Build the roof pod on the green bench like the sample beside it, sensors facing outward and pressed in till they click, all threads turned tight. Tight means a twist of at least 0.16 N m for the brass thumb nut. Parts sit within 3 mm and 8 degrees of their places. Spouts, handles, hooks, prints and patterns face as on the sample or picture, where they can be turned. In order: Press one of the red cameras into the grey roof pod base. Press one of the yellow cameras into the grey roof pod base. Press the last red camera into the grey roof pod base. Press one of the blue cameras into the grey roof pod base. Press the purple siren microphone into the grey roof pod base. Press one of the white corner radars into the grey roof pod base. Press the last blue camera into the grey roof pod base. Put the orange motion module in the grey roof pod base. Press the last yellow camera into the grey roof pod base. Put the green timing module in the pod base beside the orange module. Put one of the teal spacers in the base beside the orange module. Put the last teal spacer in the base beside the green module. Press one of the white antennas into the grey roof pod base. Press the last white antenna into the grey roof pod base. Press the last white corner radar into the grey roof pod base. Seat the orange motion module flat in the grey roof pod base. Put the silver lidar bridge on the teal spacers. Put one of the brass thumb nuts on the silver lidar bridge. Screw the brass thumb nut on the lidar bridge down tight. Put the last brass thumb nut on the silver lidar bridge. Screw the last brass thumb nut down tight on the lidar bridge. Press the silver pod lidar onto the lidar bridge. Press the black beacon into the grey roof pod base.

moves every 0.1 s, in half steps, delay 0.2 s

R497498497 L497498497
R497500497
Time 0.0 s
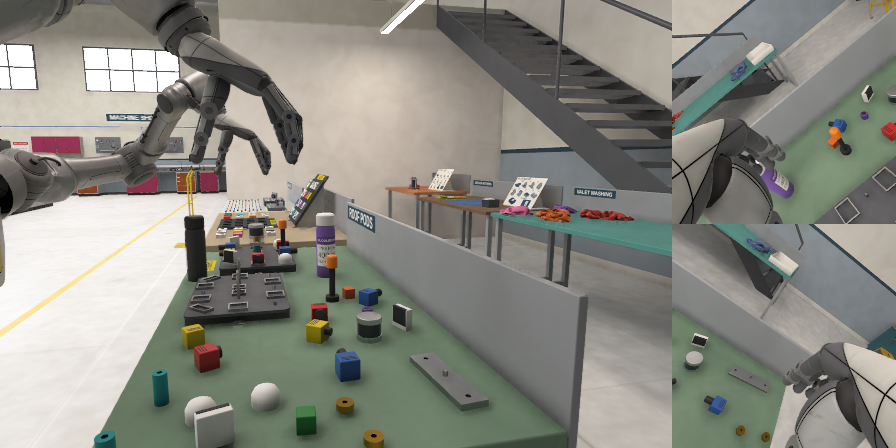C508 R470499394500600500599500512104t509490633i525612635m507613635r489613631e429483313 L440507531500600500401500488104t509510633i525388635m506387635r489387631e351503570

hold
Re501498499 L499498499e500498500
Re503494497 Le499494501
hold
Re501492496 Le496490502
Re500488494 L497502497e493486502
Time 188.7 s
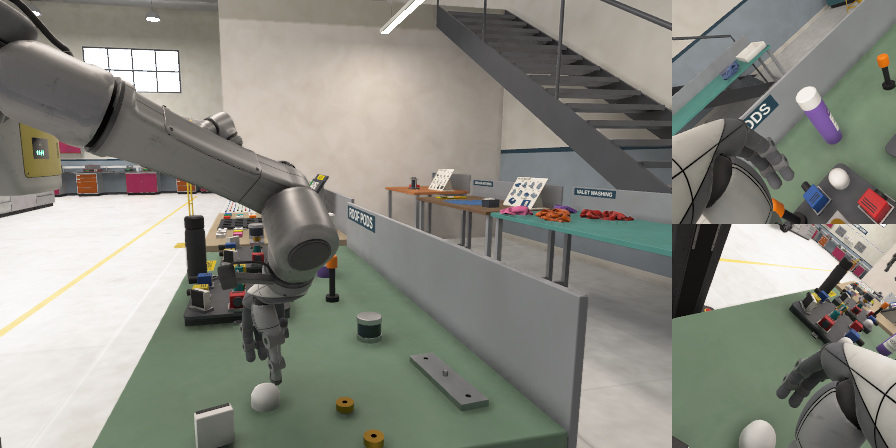C508 R474573395499600500456500590061t512512634i526590635m506590635r489543571e423479338 L434524598500600500400500505045t514480634i526419636m507418636r489457571e324456619

hold
R497514497499500499500t501505500i500496500m500497500
R496530499t501506500i500495500m500495500
R497540500t501506500i500495500
R499538501t501504500i500495500m500495500
R497530500t500503500i500495500m500495500
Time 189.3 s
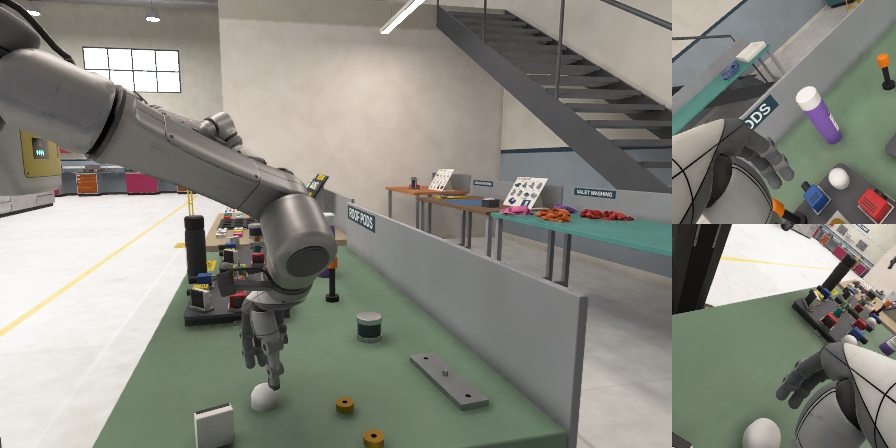C508 R474577395500600499456500590053t513517634i526586635m506586635r489543571e424482339 L434524598500600500400500505045t514480634i526419636m507418636r489457571e324456619

R497520500t500503500i500495500m500495500
Rt500503501i500495500m500495500
R499500499t500503500i500495500m500495500
Rt501503500i500495500m500495500
Rt501504500i500495500m500495500
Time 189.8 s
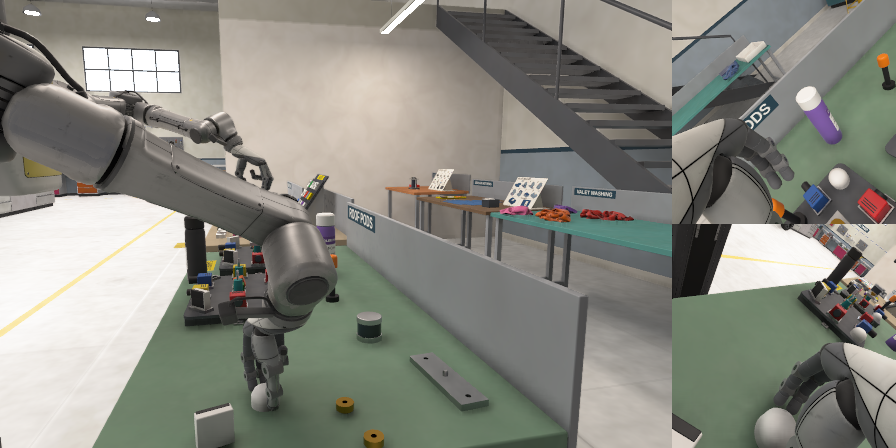C508 R474583395500600500456500590042t514521634i526579635m506579635r489543571e424485340 L434524598500600500400500505045t514480634i526419636m507418636r489457571e324456619

Rt501504500i500495500m500495500
Rt500501500i500499500m501500500
Rt500508498i499497499m500497498r500500499
Rt501516496i499494498m500494497r500500497
Rt502520495i499491498m499491497
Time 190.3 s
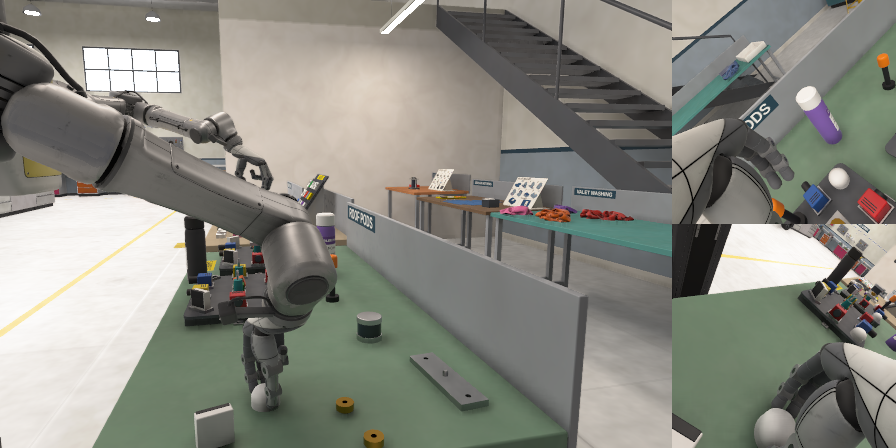C508 R474583395500600499456500590035t514523634i526573636m507574636r489543571e424485340 L434524598500600500400500505045t514480634i526419636m507418636r489457571e324456619

R497498500t501519496i499491498r500500497
Rt501519496i499490498m500490497r500500497
Rt501519495i499490497r500500497
R497496500t502522494i498488497m500489496r500500497
R497486503t502524493m500488496r500501497
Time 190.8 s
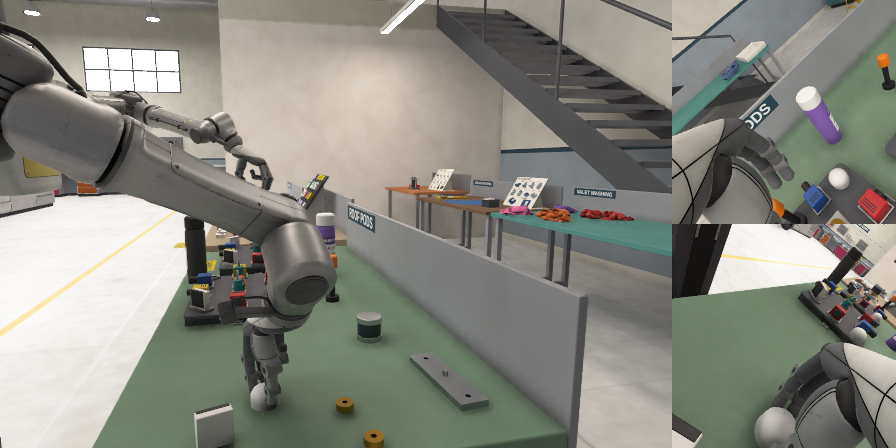C508 R474583395500600500456500590031t514526634i526573635m507573635r489543566e424485340 L434524598500600500400500505045t514480634i526419636m507418636r489457571e324456619

R498474511500502500500t502526493i498487497m499487496r500501497
R494468540500508500500t502525493i499486496
R488466570500512500500t502525493r500501498
R485470591500516500500t502526492i498487496e518488513
R485476604501518499500t502526492r500501499
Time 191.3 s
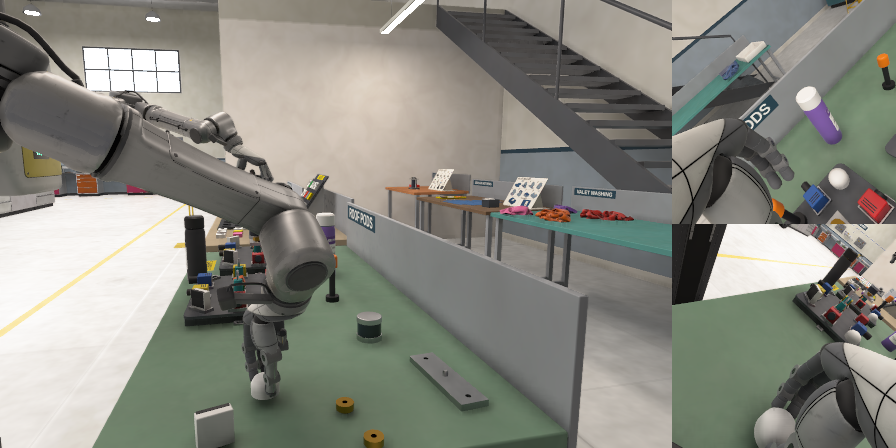C508 R473578401500600499459501591031t514526634i526572636m506573635r489544562e424482340 L434524598500600500400500505045t514480634i526419636m507418636r489457571e324456619

R485478610501520499500t502526492r499502499
R482478610503520500500t502526492
R483478609503520500500t502526493
R483480609501520499500t502525493
R483480609501520499500t502526492e535516545
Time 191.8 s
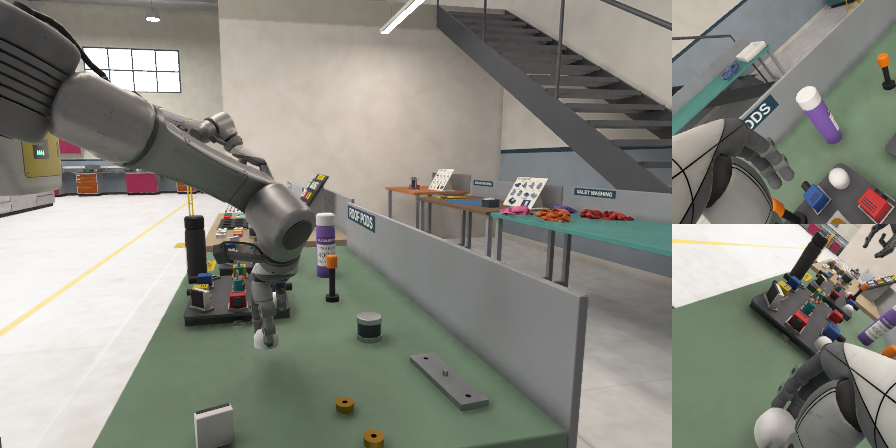C508 R470573426500600499474501596031t515526634i526572635m506573635r489547560e429482344 L434524598499600500400499505045t514480634i526419636m507418636r489457571e324456619

R483480609501520499500t502526492e534518546
R483480609501520499500t502526492
R483480609503520500500t502526492
R483480609503520500500t501526492
R485482607501520499500t501526492
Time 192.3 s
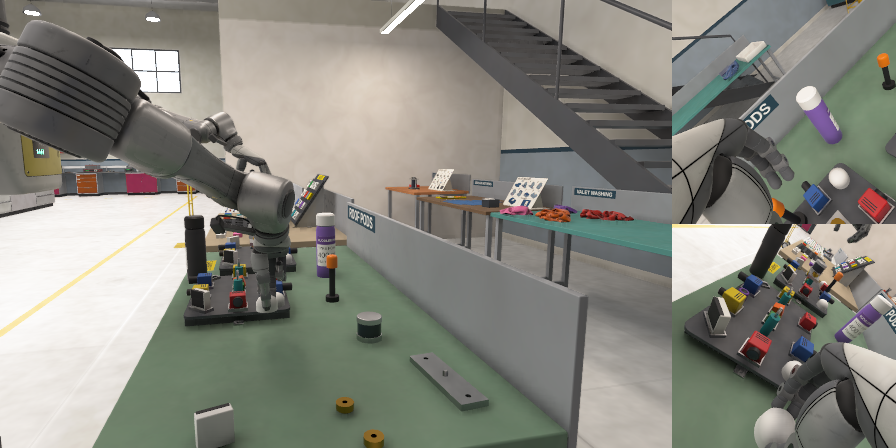C508 R466568456500600499492501600031t515526634i526572635m506573635r488547560e438487355 L434524598500600500400499505045t514480634i526419636m507418636r489457571e324456619

R486484608501520499500t501526492
R486488608501522499500t501526492
R485492610500522497500t501526492
R483496609500520497500t501526492
R485498610501520499500t501526492
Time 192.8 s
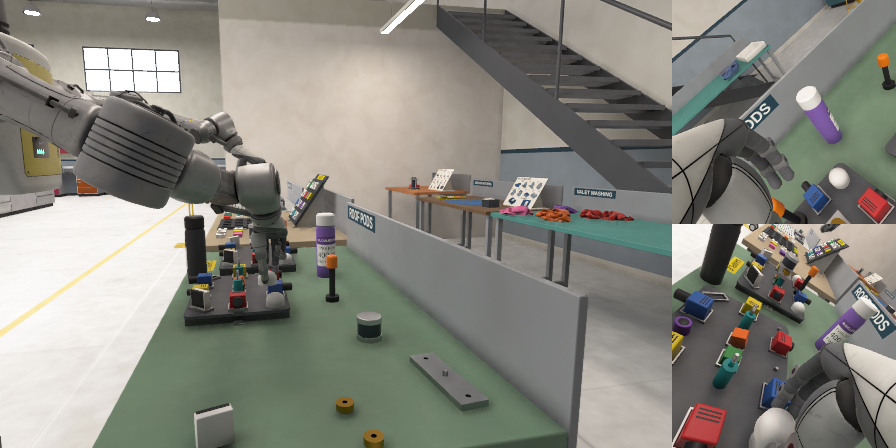C508 R461563485499600500511500599031t515526634i526572635m506573635r488547560e444501375 L434524598500600500400500505045t514480634i526419636m507418636r489457571e324456619

R486498608501520499500t501526492
R485498607500522500500t501526492
R485500607500522500500t501526492e494528615
R483500609500520497500t501525492e490522617
R485502607500520497500t501525492e482520616
